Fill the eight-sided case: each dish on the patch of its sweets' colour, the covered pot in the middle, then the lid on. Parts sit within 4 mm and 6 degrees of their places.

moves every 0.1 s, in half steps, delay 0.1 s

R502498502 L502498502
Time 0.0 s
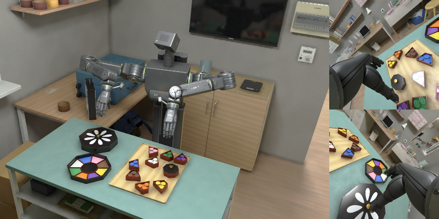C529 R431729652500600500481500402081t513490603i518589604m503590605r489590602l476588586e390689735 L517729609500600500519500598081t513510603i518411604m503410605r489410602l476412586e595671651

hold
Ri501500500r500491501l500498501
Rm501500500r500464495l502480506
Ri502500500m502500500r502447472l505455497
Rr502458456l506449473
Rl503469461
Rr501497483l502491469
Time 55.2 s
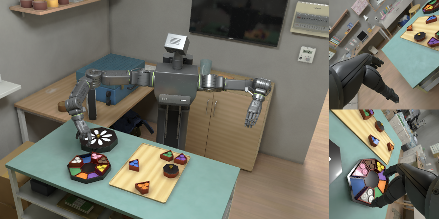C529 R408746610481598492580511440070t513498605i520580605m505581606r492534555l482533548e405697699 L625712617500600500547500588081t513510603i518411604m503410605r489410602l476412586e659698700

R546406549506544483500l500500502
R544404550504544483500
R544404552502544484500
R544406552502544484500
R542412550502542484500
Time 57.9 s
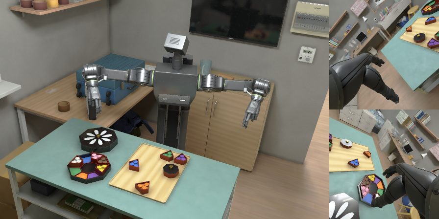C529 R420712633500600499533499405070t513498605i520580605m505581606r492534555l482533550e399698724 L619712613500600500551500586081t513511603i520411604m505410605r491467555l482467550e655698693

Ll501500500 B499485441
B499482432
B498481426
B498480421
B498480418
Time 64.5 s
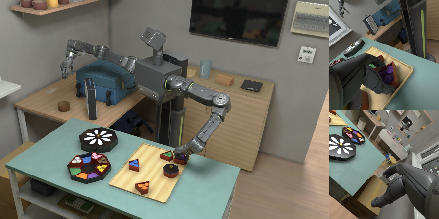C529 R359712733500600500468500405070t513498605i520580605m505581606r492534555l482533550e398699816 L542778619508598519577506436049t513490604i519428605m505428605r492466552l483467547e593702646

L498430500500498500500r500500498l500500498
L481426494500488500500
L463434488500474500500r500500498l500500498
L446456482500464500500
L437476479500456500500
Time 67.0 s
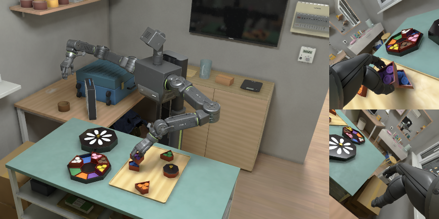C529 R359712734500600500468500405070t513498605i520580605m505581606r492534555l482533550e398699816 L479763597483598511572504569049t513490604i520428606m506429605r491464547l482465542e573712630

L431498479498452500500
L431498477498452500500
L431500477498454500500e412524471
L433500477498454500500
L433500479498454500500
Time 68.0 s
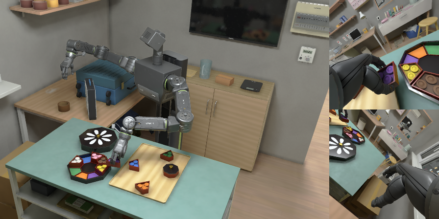C529 R359712734500600500468500405070t513498605i520580605m505581606r492534555l482533550e398699816 L448763587480598498511504599049t513490604i520428606m505428605r491464547l482465542e534720621

L431498479498454500500e380464507
L433500479498454498500e375454515
L433500477498454498500e372452528
L437500477498456500500e371462538
L444504480498460500500e376480547
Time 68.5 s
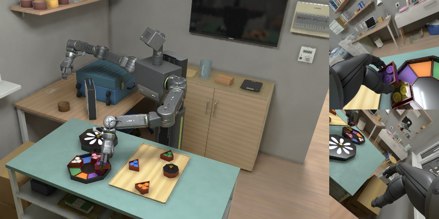C529 R359712734500600500468500405070t513498605i520580605m505581606r492534555l482533550e398699816 L435764582482598492480504598049t514490605i520428606m505428605r491464547l482465542e513713623

L452508485498466500500e391492554
L467516489498474500500e409502550
L479520492498484500500e434510541
L492518497500492500500e465510528
hold
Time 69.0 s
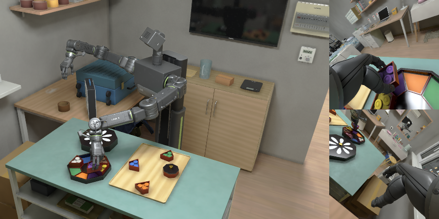C529 R359712734500600500468500405070t513498605i520580605m505581606r492534555l482533550e398699816 L425766579485598487458505590049t514490605i520428606m505428605r491464547l482465542e492710633

hold
hold
Lt500482497
hold
hold
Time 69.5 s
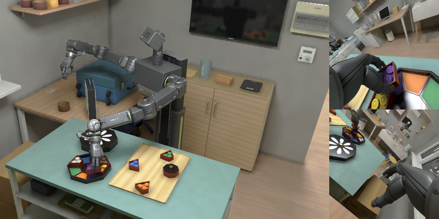C529 R359712734500600500468500405070t513498605i520580605m505581606r492534555l482533550e398699816 L424767579485598487457505590049t513490605i520428606m505428605r491464547l482465542e490711634

hold
L506498501
hold
hold
hold
L502506500
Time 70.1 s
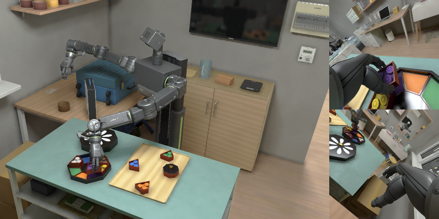C529 R359712734500600500468500405070t513498605i520580605m505581606r492534555l482533550e398699816 L424768579485598487457505590049t513490605i520428606m505428605r491464547l482465542e491711634

L500514500500502498500
L500524502
L502528502
L502530502
L504528502
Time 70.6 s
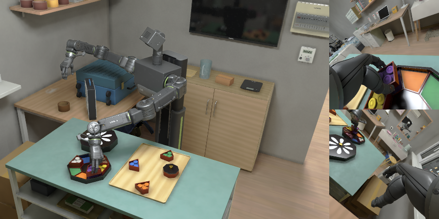C529 R359712734500600500468500405070t513498605i520580605m505581606r492534555l482533550e398699816 L424772579486598487458505590049t513490605i520428606m505428605r491464547l482465542e489714636

L504526502
L504522502
L504518502
L504514502
hold
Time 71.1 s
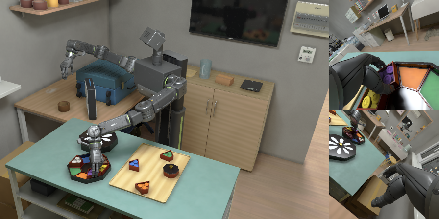C529 R359712734500600500468500405070t513498605i520580605m505581606r492534555l482533550e398699816 L424778579486598487458506590049t513490605i520428606m505428605r491464547l482465542e488717637

L504502500
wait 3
Lt500491500i499505500m500505500
L502498502t500501500i500501500m500501500
Li500499500m500499500
Lt500501500i500498500m500498500
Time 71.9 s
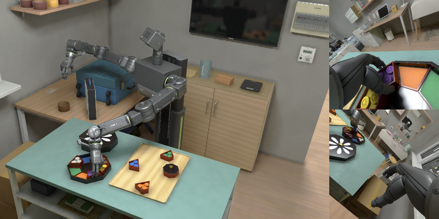C529 R359712734500600500468500405070t513498605i520580605m505581606r492534555l482533550e398699816 L424778579486598487458506590052t513492605i520428606m505428605r491464547l482465542e487717638

Lt500501500i500497500m500497500
L504494502t500502500i500497500m500497500
L504478502t500506500i500495500m500495500r500501503l501501502
L506456501500502500500t500505500i500498500m500497500l500501504
L517438506500512500500t500505500i500498500m500498500r500501506l500501503e542446461
L532434513500524498500r500500504l500501505e569426446
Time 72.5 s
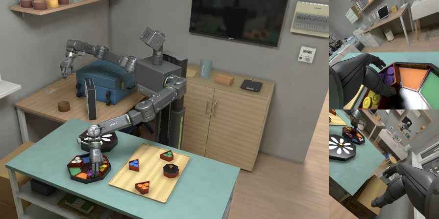C529 R359712734500600500468500405070t513498605i520580605m505581606r492534555l482533550e398699816 L424774579486598487458506591063t513498605i520422606m505422605r491465550l482466545e490714635

L548448519502534496500t500501500r500500502e584422441
L557468522501542494500r500500502e591438450
L559486526501546492500
L559496526501546492500r500500502l501500501
L559498526501546494500
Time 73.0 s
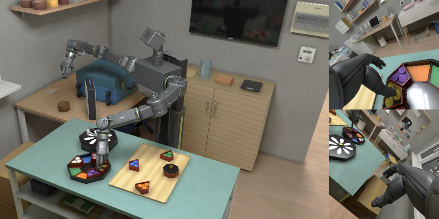C529 R359712734500600500468500405070t513498605i520580605m505581606r492534555l482533550e398699816 L433765583486599490484507598065t513500605i520422606m505422605r491466554l482467549e510701624

L559500526499546494500
L557500528499546494500r500501501
L557500528499546494500
L557500526499546494500
L557498526497546494500
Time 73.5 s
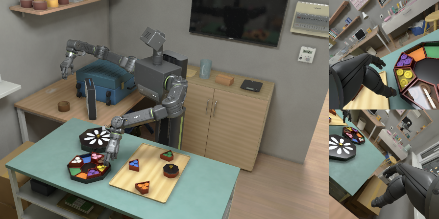C529 R359712734500600500468500405070t513498605i520580605m505581606r492534555l482533550e398699816 L444765588488599494515508599065t513500605i520422606m505422605r491466556l482467550e525699620

L557500526497546494500
L557498526498546496500
L557500526498546496500
L557500526496546496500
L557500526496546496500
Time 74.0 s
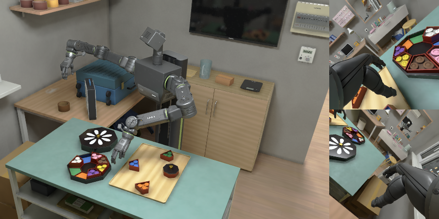C529 R359712734500600500468500405070t513498605i520580605m505581606r492534555l482533550e398699816 L456765594490599495548509587065t513500605i520422606m505422605r491466556l482467550e544698620

L557498526496546496500
L557500528496546496500
L555500528496546496500
L555500528496546498500
L557500526496546498500
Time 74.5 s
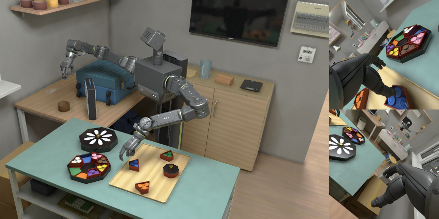C529 R359712734500600500468500405070t513498605i520580605m505581606r492534555l482533550e398699816 L469765600491599494577511563065t513500605i520422606m505422605r491466556l482467550e564700625

L557498526494546499500e572518533
L557498526494546499500
L557500526494546499500
L557500528494546499500
L555500526494546501500
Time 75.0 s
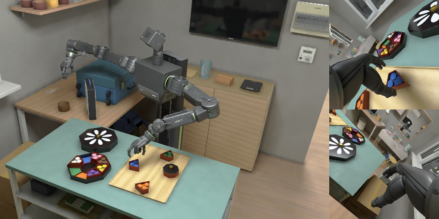C529 R359712734500600500468500405070t513498605i520580605m505581606r492534555l482533550e398699816 L481765605490599493594512533065t513500605i520422606m505422605r491466556l482467550e578703633

L555498526494546501500
L555500526494546501500
L557500526494546501500
L557500528494546503500
L557500528494546503500
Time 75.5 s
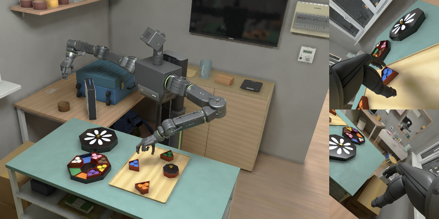C529 R359712734500600500468500405070t513498605i520580605m505581606r492534555l482533550e398699816 L493765611486599492599514500065t513500605i520422606m505422605r491466556l482467550e589707641

L557500528494548503500
L557500526494548503500
L557498526496548502500
L557498526496546502500
L557500526496546502500
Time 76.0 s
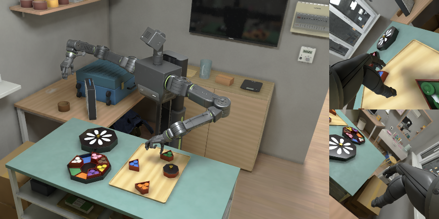C529 R359712734500600500468500405070t513498605i520580605m505581606r492534555l482533550e398699816 L503765616481598493594516469065t513500605i520422606m505422605r491466556l482467550e594709647

L557500526496546502500
L557502526496548502500
L557504526496548504500
L555508526496546504500
L551514525498542502500
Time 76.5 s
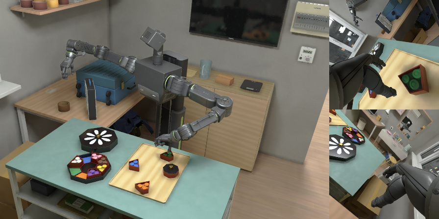C529 R359712734500600500468500405070t513498605i520580605m505581606r492534555l482533550e398699816 L516765622476597498575517436065t513500605i520422606m505422605r491466556l482467550e598711652

L542524520498532500500e500490498
L532530513500524500500e497490494
L519524508500514500500
hold
hold
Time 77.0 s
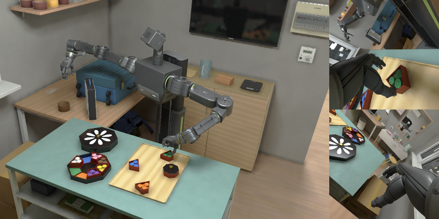C529 R359712733500600500468500405070t513498605i520580605m505581606r492534555l482533550e398699815 L523770625474597502561518423065t513500605i520422606m505422605r491466556l482467550e598710652

hold
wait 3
L500500500
L498500500
hold
hold
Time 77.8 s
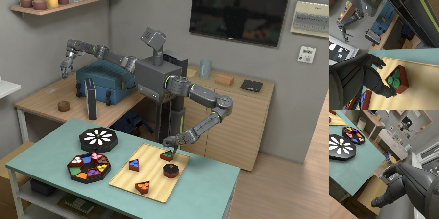C529 R359712734500600500468500405070t513498605i520580605m505581606r492534555l482533550e398699815 L523770625474597502561518422065t513500605i520422606m505422605r491466556l482467550e597710652

hold
L502514502
L502528502
L502538502
L502538502
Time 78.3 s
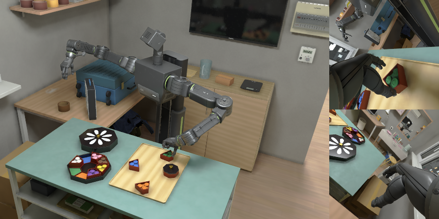C529 R359712734500600500468500405070t513498605i520580605m505581606r492534555l482533550e398699815 L523774625474597502561518422065t513500605i520422606m505422605r491466556l482467550e597710651

L502534502
L502528502t500498500i500501500m500503500
L500518502t500492500i500507500m500508500
Lt500489500i500511500m500511500
Lt500495500m500505500
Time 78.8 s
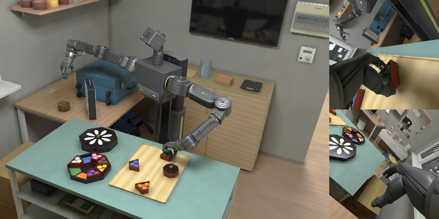C529 R359712734500600500468500405070t513498605i520580605m505581606r492534555l482533550e398699815 L523780625474597502561518422053t513494605i520428606m505428605r491466556l482467550e595709649

Lt500502500i500499500m500499500
Lt500493500i500500499m500503499r500500499
L502496500t501485499i500504500m500507499r500500497l500500498
L502486500t501480498i499508499m500510498
L502470500t501482498l501500498
L500446502t501481498i499510499m500512498r500500498l501499498
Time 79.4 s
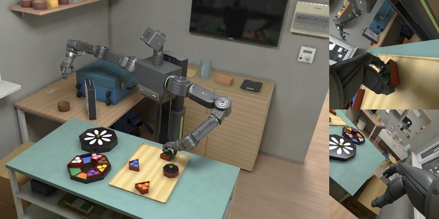C529 R359712733500600500468500405070t513498605i520580605m505581606r492534555l482533550e398699815 L523779625474597502561518422050t513492605i520429605m505429605r491466553l482467548e596709649

L494428501498498500500r500500498
L465426492498488500500r500500498l500500498
L427436480500476500500m500510499r500500498l500500498
L394460469502466500500
L375478463502462502500t500481497m500510498r500499498l500500498
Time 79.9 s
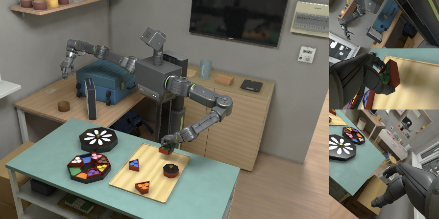C529 R359712734500600500468500405070t513498605i520580605m505581606r492534555l482533550e398699815 L516765623475597499567517428050t513493605i520430605m505430605r492467550l482467545e594708648

L367492460500458502500
L365496460498458502500
L365498462498456502500r500499498l500499499
L365498462498456502500e412480433
L365500462498456502500e399476438
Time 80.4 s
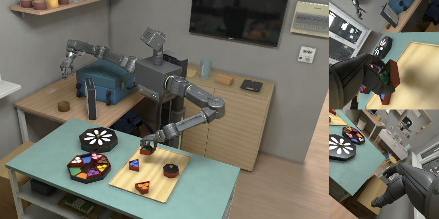C529 R359712734500600500468500405070t513498605i520580605m505581606r492534555l482533550e398699816 L487764614476597492586517451050t513493604i520430605m505430605r492465548l482466543e579704633

L365498460498456502500e389466441
L365500460498456502500e380464446
L365498458498456500500e375466455
L365496460498456500500e369476464
L363496460498456502500e364490472
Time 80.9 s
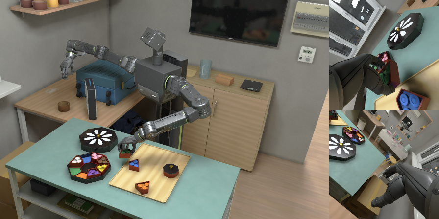C529 R359712734500600500468500405070t513498605i520580605m505581606r492534555l482533550e398699816 L461764606480597486596517478050t513493604i520430605m505430605r492465547l482466543e559699623

L363498460496456502500e363498482
L363500460496456502500e360504493
L363498460496456502500e358510503
L365498458498456502500e351518514
L367498458498458502500e352522528
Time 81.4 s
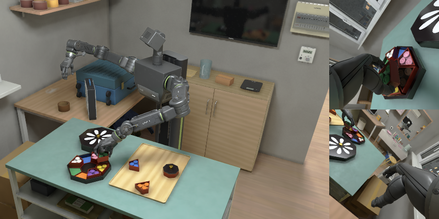C529 R359712734500600500468500405070t513498605i520580605m505581606r492534555l482533550e398699816 L429764596486597479598517512050t513493604i520430605m505430605r492465547l482466543e524698621

L371502459498458502500
L384508464496462500500
L402512470496468500500
L431518479496476500500
L458522486
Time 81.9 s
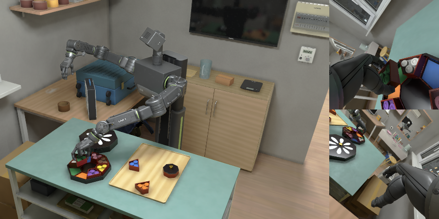C529 R359712734500600500468500405070t513498605i520580605m505581606r492534555l482533550e398699816 L404765589492597476591516538050t513493604i520430605m505430605r492465547l482466543e496706630

L481518492498492500500
hold
hold
hold
L504498502498500502500
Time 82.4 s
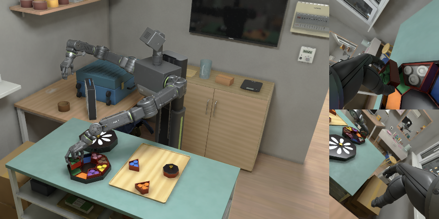C529 R359712734500600500468500405070t513498605i520580605m505581606r492534555l482533550e398699816 L400768587494597475589517543050t513493604i520430605m505430605r492465547l482466543e491709634

hold
hold
L504498502500500500500
hold
hold
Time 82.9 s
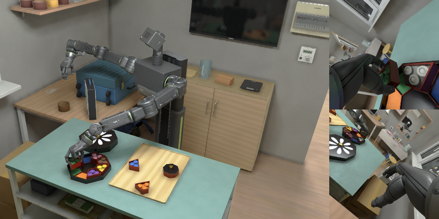C529 R359712734500600500468500405070t513498605i520580605m505581606r492534555l482533550e398699816 L399768587493597475589517543050t513493604i520430605m505430605r492465547l482466543e491709634

L504504502500500498500
L504510500498502496500
L504520500
L502526502
L502530502500500498500
L504532504
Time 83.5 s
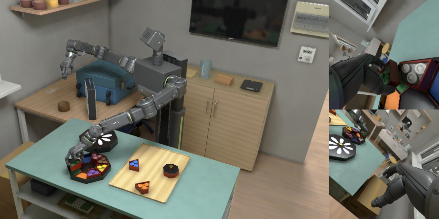C529 R359712734500600500468500405070t513498605i520580605m505581606r492534555l482533550e398699816 L399772587495596474589516542050t513493604i520430605m505430605r492465547l482466543e489712635

L504528502
L504524502
L504518502
L504514502t499480498i500508500r500499499l500499500
hold
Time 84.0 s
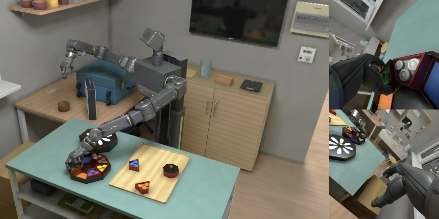C529 R359712734500600500468500405070t513498605i520580605m505581606r492534555l482533550e398699816 L399778587496597474590515542050t513493604i520430605m505430605r492465547l482466543e488716637

L504502502
hold
hold
Lt501485499i500506500m499508499
Lt500495500i500502500m500503500
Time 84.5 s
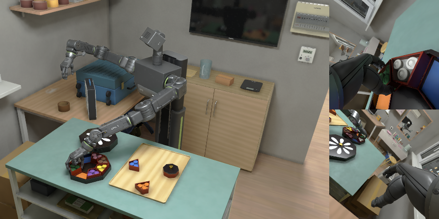C529 R359712734500600500468500405070t513498605i520580605m505581606r492534555l482533550e398699816 L399779587495596474590516542050t512493604i520430605m505430605r492464547l481465543e487717637

L504498502t500501500i500499500m500499500
Lt500501500i500498500m500499500
Lt500501500i500498500m500498500
L504494502t500502500i500497500m500498500
L504480502t500505500i500494500m500495500r500501501l500500501
L508460503t500502500i500496500m500497500
L529440507506504499500t501503500i500496500m500496500r500501505l500501503e540446464
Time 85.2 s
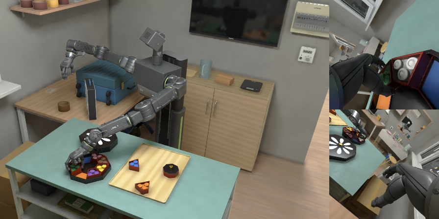C529 R359712734500600500468500405070t513498605i520580605m505581606r492534555l482533550e398699816 L399777587495596474590515542061t512498605i520424605m505425605r492465547l481465543e488715636

L557432510512508499500r500501504l501502505e568432444
L592442514520512496500l501501503
L617460520526514495500r500502503
L631476522527516493500l500500501
L635488524529518493500r500501502
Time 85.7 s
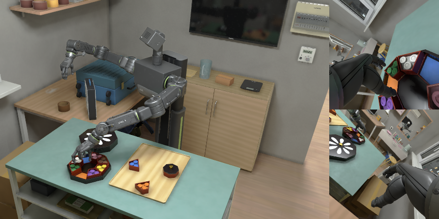C529 R359712734500600500468500405070t513498605i520580605m505581606r492534555l482533550e398699816 L414766590496599485592509537065t513500605i520422605m505422605r492467553l482466547e510703624

L635494524529518493500l500500501
L635498524531516491500r500499502l500501502e621500483
L635498524531516491500e612502490
L635500524531516489500
L635502524529514489500
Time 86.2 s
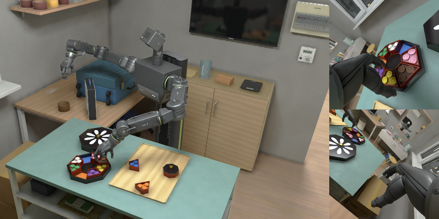C529 R359712734500600500468500405070t513498605i520580605m505581606r492534555l482533550e398699816 L443765595501600505596497527065t513500605i520422605m505422605r492467555l482467550e536702620

L633504524529514489500
L627510523527512489500
L615516520525512489500
L588526515519508490500
L562530512513506493500
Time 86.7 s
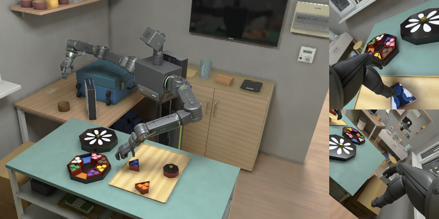C529 R359712734500600500468500405070t513498605i520580605m505581606r492534555l482533550e398699816 L469767600510597524598486516065t513500605i520422605m505422605r492466555l482467550e555705622

L533524507
L517512504504502498500
hold
hold
hold
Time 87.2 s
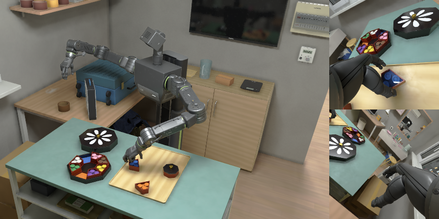C529 R359712734500600500468500405070t513498605i520580605m505581606r492534555l482533550e398699816 L475771601513595528598483513065t513500605i520422605m505422605r492466555l482467550e557706623

L500512500
L500528500
L500538500e488508497
L500540500e488508497
L502534500
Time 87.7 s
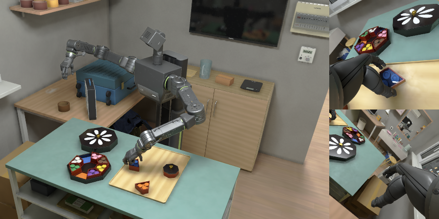C529 R359712734500600500468500405070t513498605i520580605m505581606r492534555l482533550e398698816 L475776601513595528598482513065t513500605i520422605m505422605r492466555l482467550e555707622

L502528502t500498500i500502500m500503500
L502516502t500492500i500508500m500508500
Lt500494500i500501500m500504500
Lt500494500i500502500m500502499r500500499
Lt500488500i499505500m500505499r500500498l501500498
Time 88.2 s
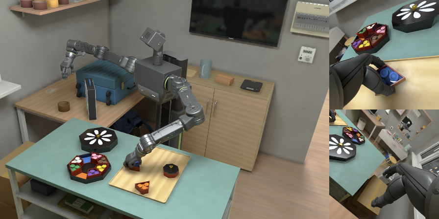C529 R359712734500600500468500405070t513498605i520580605m505581606r492534555l482533550e398699816 L475780601513595528598482513055t513494605i520425606m505427605r492466555l482467550e554709622

Lt501481499i499510500m500509499r500500497
L500496500m500510499
L500486502t501483498i500509500m500511499r500500498l501500498
L500472502i500509499r500500498
L502448502r500500498l500500498
